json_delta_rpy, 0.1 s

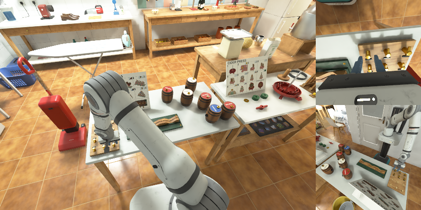R 502 329 53, 20 2 -98, -7 100 0, 34. Base. Head -11 45. Camera 3 135 853, 69 -13 -71, -19 -98 0

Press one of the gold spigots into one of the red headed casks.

{}
